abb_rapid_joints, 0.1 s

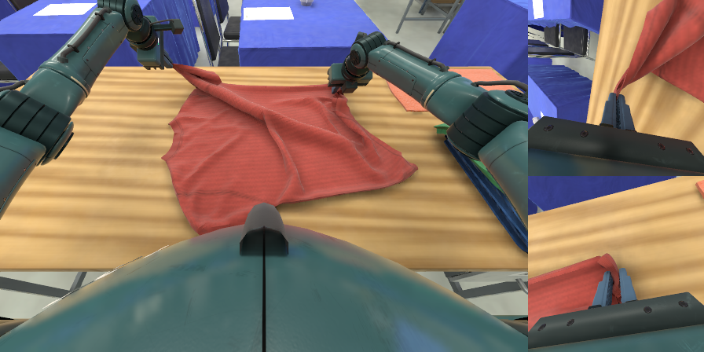R joints 77 23 -78 45 60 -55 26, 741 -243 820, 57 -2 -82, 1 -100 3, 14. L joints 75 24 -50 45 47 -66 -76, 753 289 901, 61 0 -79, -79 -1 -61, 3. Torso joints 298. Base. Head 0 54. Camera 102 0 1217, 59 0 -81, 0 -100 0
T_ROB_R: MoveAbsJ [77.1,22.8,-77.5,45.2,60.4,-55.2,26.1], vmax, fine, tool0;
T_ROB_R: g_MoveTo 14.0;
T_ROB_L: MoveAbsJ [74.9,23.5,-49.7,45.3,46.9,-65.8,-75.9], vmax, fine, tool0;
T_ROB_L: g_MoveTo 3.1;
Set_torso [298.4];
Set_base [0.0,0.0,0.0];
Set_head [0.0,54.0];

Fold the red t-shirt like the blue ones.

T_ROB_R: MoveAbsJ [77.0,22.7,-77.7,45.5,60.0,-55.3,26.6], vmax, fine, tool0;
T_ROB_R: g_MoveTo 17.4;
T_ROB_L: MoveAbsJ [74.9,23.5,-49.7,45.4,46.9,-65.8,-75.8], vmax, fine, tool0;
T_ROB_L: g_MoveTo 1.5;
Set_base [0.1,-0.1,0.0];
Set_head [0.1,54.0];
